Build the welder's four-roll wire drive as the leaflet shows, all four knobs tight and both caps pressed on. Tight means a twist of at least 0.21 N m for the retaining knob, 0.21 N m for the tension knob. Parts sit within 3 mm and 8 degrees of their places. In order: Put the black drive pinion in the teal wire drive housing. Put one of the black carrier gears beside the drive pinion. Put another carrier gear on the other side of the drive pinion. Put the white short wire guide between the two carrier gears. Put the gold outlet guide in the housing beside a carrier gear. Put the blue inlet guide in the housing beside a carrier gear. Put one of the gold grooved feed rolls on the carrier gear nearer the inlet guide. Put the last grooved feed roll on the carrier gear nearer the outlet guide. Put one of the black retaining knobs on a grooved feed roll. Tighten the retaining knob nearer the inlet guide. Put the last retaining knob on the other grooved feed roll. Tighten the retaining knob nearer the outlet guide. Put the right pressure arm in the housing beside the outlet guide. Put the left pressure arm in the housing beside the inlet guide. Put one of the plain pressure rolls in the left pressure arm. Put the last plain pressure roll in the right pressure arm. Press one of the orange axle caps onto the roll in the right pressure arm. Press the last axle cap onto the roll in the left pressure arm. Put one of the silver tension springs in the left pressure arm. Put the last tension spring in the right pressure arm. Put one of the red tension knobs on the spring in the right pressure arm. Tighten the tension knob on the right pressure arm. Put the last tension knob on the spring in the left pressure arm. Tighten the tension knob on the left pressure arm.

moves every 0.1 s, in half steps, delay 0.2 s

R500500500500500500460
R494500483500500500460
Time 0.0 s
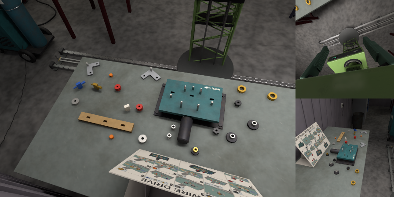C558 R558594460500600500408500538104e587441527

R486500458500498500460
R476502428500496500460
R469500403500494500460
R465500388500492500469
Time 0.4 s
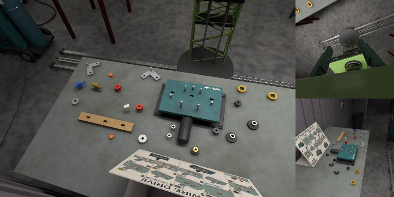C558 R555594451500600500407500537061e583442519

R466502384498492500500
R468502384498490500500
R468500382498488500500
R468500382498488500500
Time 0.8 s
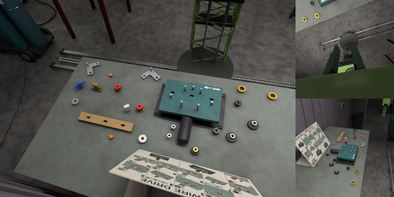C558 R547594425500600500405500531030e576446498

R470500383498488502500
R474500383500488502500
R474502381500486500500
R474502381498486500500
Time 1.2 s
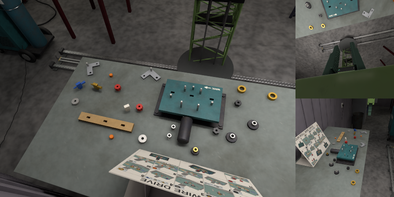C558 R541593399500600501402500522030e570452478

R476500382498486500500
R478500382498486500500
R479502380498484500500
R480500380498484502500
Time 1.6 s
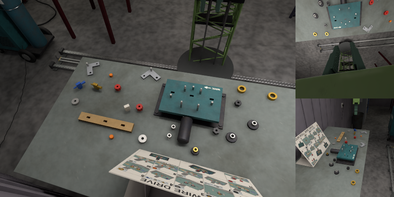C558 R535594372501600501401501511030e565461459

R482500380498486502500
R484502381498486500500
R484502381498484500500
R488520385498484500500
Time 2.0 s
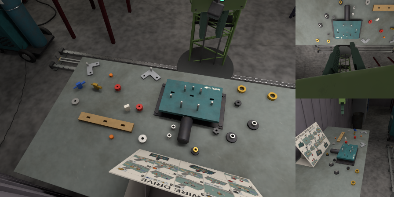C558 R531594346500600501400500499030e561473441

R490546396498484500500
R490574414498486502500
R493596434498486502500
R498610453498486500500
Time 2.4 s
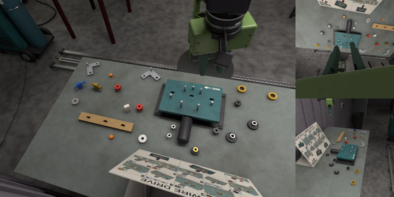C558 R529603323500600501401500487030e558489422

R499618465500486500500
R497618475500488500500
R499618480498490500500
R500620486498490500500
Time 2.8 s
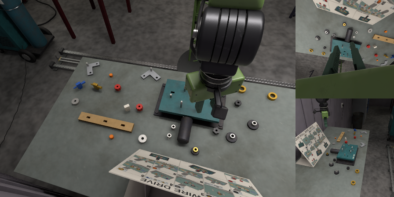C558 R528628314500600501403501477030e555504408

R499620490498490502500
R499614494498490502500
R501606496500492500500
R501590496500494500500
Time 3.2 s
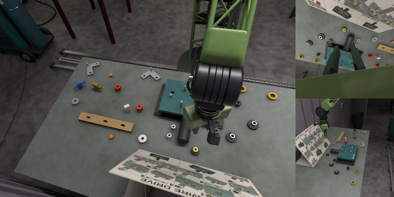C558 R528655311500600500405500469030e552519397

R500570498
R500552500498498500500
R500542500
R500530500500498500500
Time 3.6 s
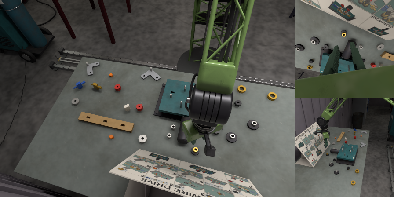C558 R528672311500600500406500466030e551529391

hold
hold
hold
R500504500
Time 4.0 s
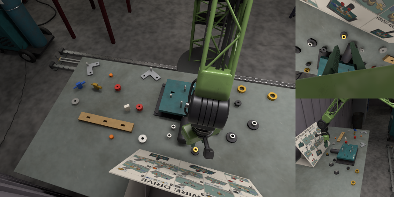C558 R528675311500600500406500465030e550531390

R502526502
R504552503
R504566501
R504564501
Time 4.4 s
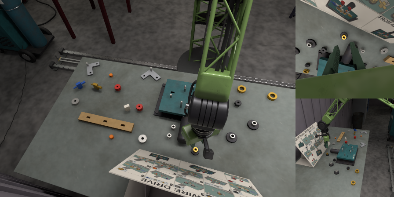C558 R529681311500600500406500465030e550535388

R502546502
R500530502
R500514500
hold
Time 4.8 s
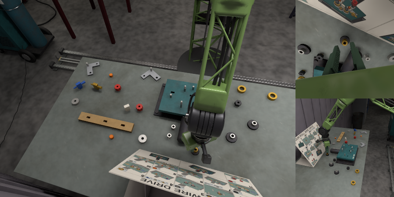C558 R529692311500600500406500465030e549542385

hold
hold
R500510500
R500522500
R500530500
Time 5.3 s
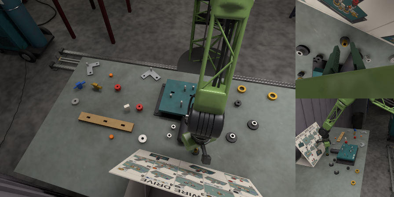C558 R529693311500600500406500465030e549543384

R500530500
R500522500
R500514500
R500508500
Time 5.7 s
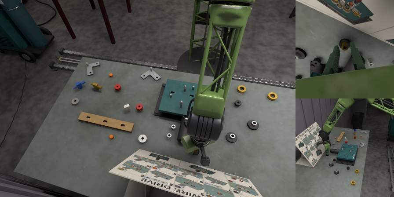C558 R529699311500600500406500465030e549547382

hold
hold
hold
R500500500500502500477
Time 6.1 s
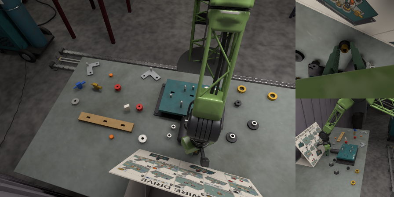C558 R529700311500600500406500465030e549548382

hold
hold
hold
hold
hold
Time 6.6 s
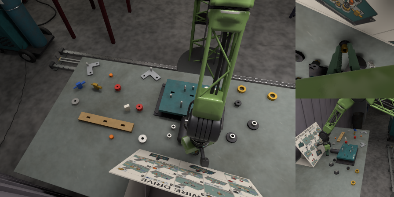C558 R529700311500600500406500466017e549548382

hold
hold
R500472500500498500500
R500438502502496500500
R499406504502494500500
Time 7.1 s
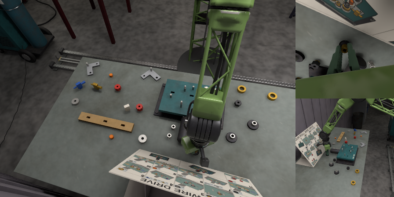C558 R529700311500600500406500466017e549546383

R501390506500494500500
R500382512500492500500
R500378516500490500500
R501382524500490500500
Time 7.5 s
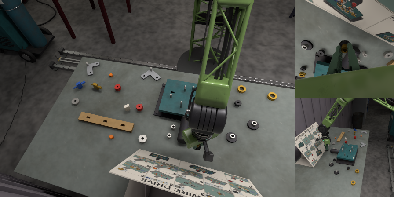C558 R529679312500600500408500462017e551529391

R503386537502488500500
R503392553502488500500
R502406571502488500500
R503436593500486500500
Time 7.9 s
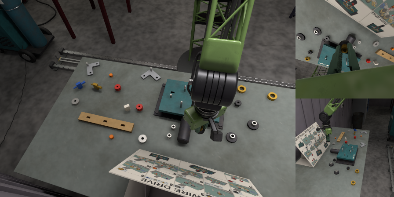C558 R530652319500600500411500454017e553509404

R505468610500486498500
R504500616502488498500
R502526613502490500500
R504560598502490500500
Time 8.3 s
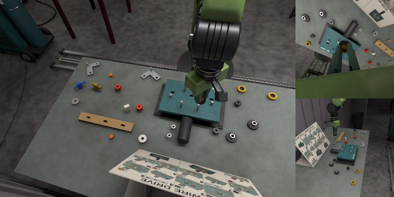C558 R530641341500600499417500445017e554493418

R503584577502490500500
R501600549502492500500
R500600530500494500500
R500578514500496500500
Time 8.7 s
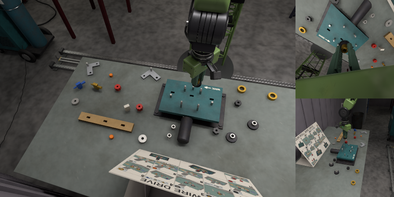C558 R531656360500600500421500439017e550496417

R501550504
R502522502500498500500
hold
hold
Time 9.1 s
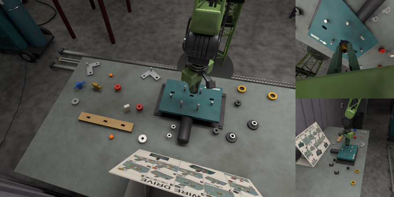C558 R531671363500600500423500437017e548504410

hold
R500500500
B500506495
B500517487
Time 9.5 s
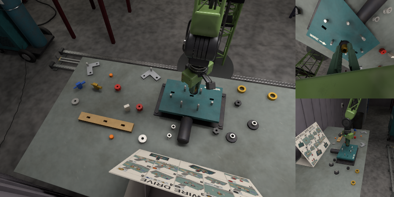C558 R531671363500600500423500436017e548504410

B500530478
B499541471
B498549464
B497554459
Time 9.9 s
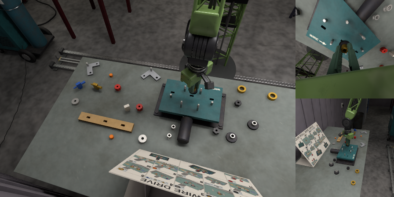C558 R531671364500600500420500440017e550504410

B495557457
B493558456
B491556458
B489551461
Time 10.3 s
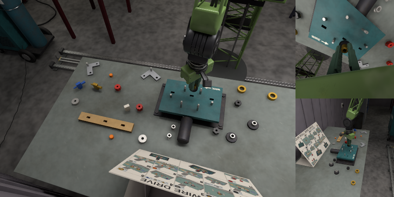C558 R532671368500600500413500451017e557504412

B490543466
B492534473
B493524481
B496512490
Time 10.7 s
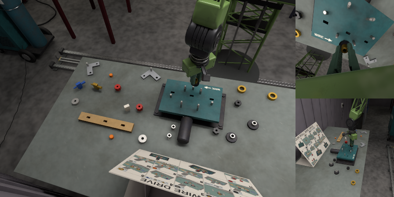C558 R534671374500600500408500461017e564504415

hold
hold
hold
hold
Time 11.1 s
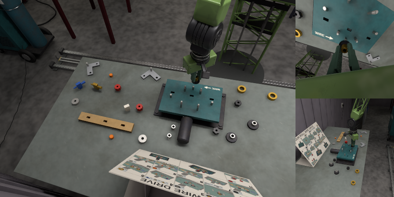C558 R534671376500600500407500463017e564504416

hold
hold
R498518502
R495536503
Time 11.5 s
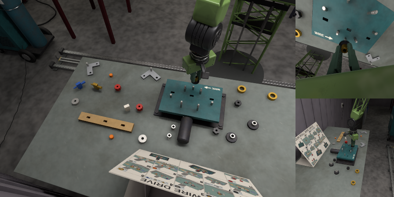C558 R534671376500600500407500463017e564504416

R496536501
R500524502
R500512500
R500504500
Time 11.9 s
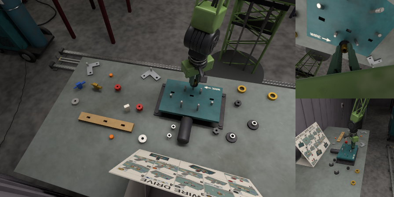C558 R534678377500600500407500463017e562509413

hold
hold
R500506500
R500512502
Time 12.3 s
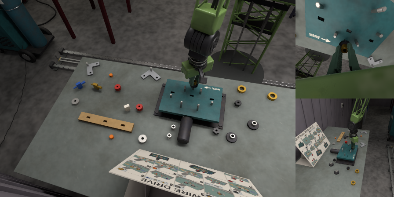C558 R534678377500600500407500463017e561509413

R500512502
R500512500
R500520500
R500526500
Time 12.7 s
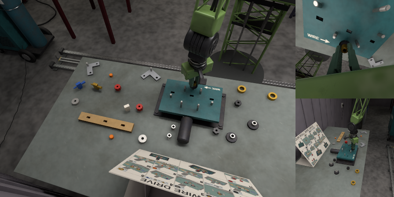C558 R534681377500600500407500463017e560511412

R500526500
R500518500
R500510500
hold
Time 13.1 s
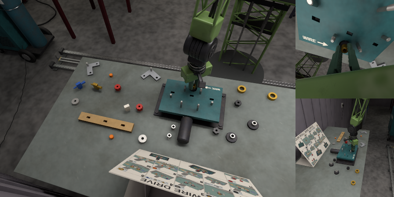C558 R534686377500600500407500463017e559515409

hold
R500500500500500500515
hold
hold
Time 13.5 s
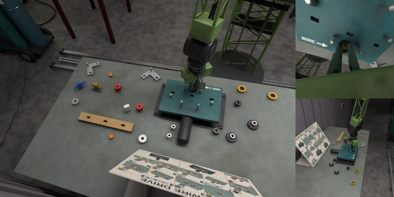C558 R534687377500600500407500463020e558515409

hold
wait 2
R500470500
R505444495
R525446465
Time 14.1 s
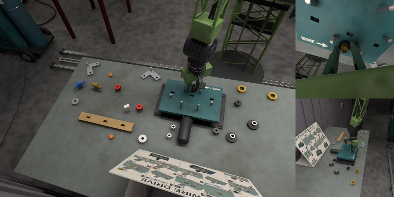C558 R534686377500600501407500463032e559513410

R545466427
R557482407
R562490404
R563498400
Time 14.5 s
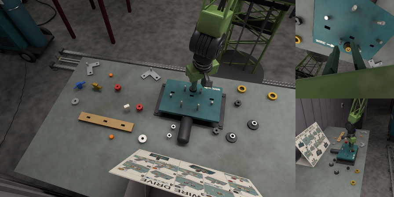C558 R541676366500600501407500463032e570509406

R563504400
R562506402
R560514403498500500500
R555534413
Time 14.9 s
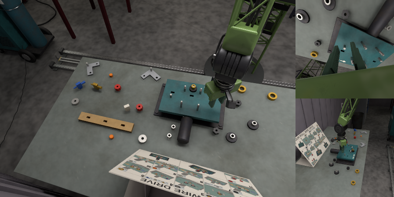C558 R555676344500600501407500463032e583514395

R544550429
R529556452
R516556474
R507544491
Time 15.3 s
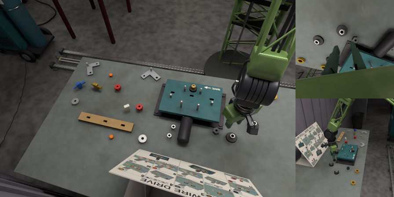C558 R566684326500600501407500463032e590525384

R503528496
R500512500
R500504500
hold
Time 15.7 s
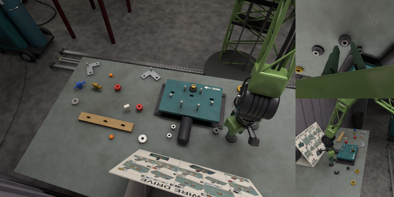C558 R567692324500600500407500463032e590531381

hold
R500512500
R500526500
R498536500
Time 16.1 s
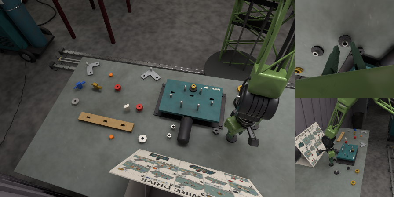C558 R567693324500600500407500463032e589532380

R500536500
R500522500
R500506500
hold
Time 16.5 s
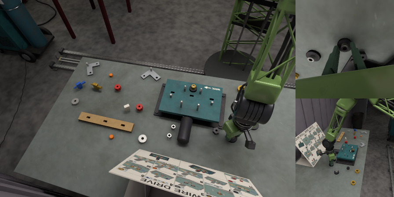C558 R567700324500600500407500463032e588537378

hold
R500502500500500500477
hold
hold
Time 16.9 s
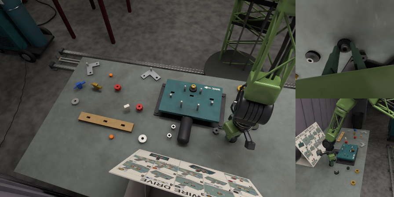C558 R567700324500600500407500463029e588537378

hold
hold
hold
hold
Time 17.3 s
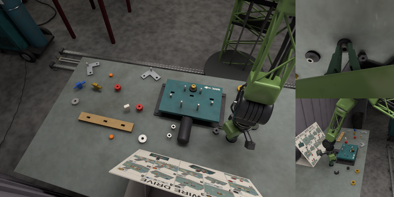C558 R567700324500600500407500463018e588537378

hold
R500472502
R497442506
R489412521500498500500
R477402537
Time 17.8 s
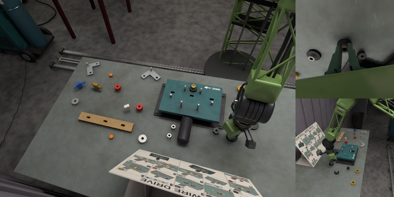C558 R567694325500600500407500463018e589532380

R463414563500498498500
R452436586500496498500
R444466597502496500500
R443486603502496500500
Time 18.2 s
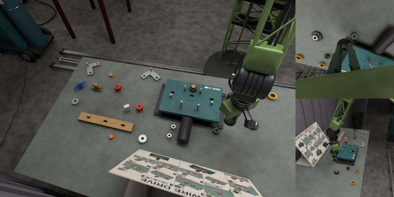C558 R559676338501600499408500461018e585515394

R443496601500496500500
R446498593
R457498579502498500500
R467500562
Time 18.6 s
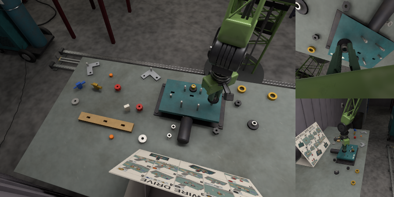C558 R547674360500600499409500459018e574508405

R476500541
R484500528
R494500513
hold
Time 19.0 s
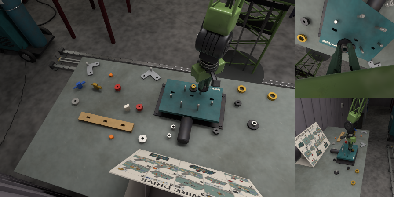C558 R541674370500600500409500458018e568506410

hold
hold
R498510500
R498518500
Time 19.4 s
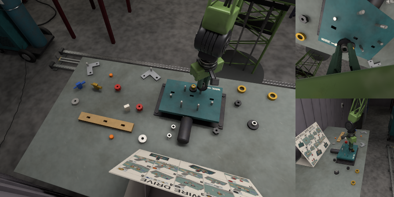C558 R541674371500600500409500458018e568506411

R498518498
R500510500
R500512500
R500518500
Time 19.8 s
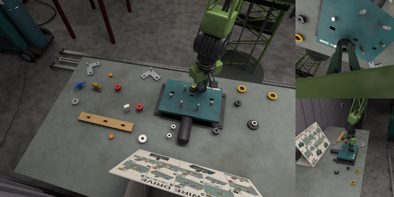C558 R541678371500600500409500458018e567509409

R500518500
R500514500
R500518500
R500526500
